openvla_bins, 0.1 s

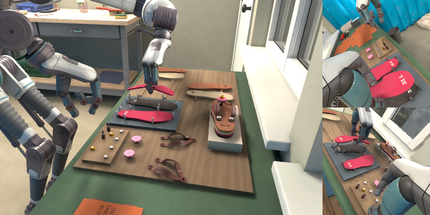R -211 6 690, -1 88 47, 95 -14 28, 12, tips 22 35 153, 23 81 155, 8 55 93. L -33 -78 932, 0 89 46, 20 -45 87, 12, tips 22 -34 153, 24 -80 155, 9 -54 91. Base. Camera 464, 0 -88 -47

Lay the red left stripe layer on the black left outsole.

128 128 128 128 128 128 26 128 128 128 128 128 128 128 128 128 128 130 129 128 127 128 24 128 128 128 128 128 128 128 128 128 128 128 128
